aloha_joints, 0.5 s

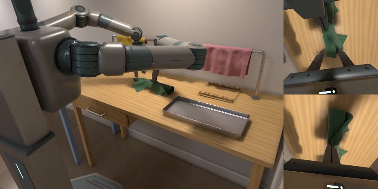R joints 77 43 -83 97 86 -75 -26, 644 -198 858, 6 25 -97, -98 21 0, 2. L joints 102 -4 -120 69 -66 66 -37, 657 -88 881, 0 0 -100, -98 20 0, 62. Torso joints 681. Base. Camera -428 -751 1419, 75 46 -48, 48 -87 -8
[1.774, -0.062, -2.102, 1.206, -1.154, 1.151, -0.651, 0.48, 1.342, 0.757, -1.455, 1.689, 1.509, -1.310, -0.456, 0.02, 0.681, 0.000, 0.000, 0.000]

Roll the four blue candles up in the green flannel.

[1.774, -0.062, -2.102, 1.206, -1.154, 1.152, -0.651, 0.48, 1.349, 0.778, -1.476, 1.753, 1.501, -1.298, -0.408, 0.03, 0.681, 0.000, 0.000, 0.000]
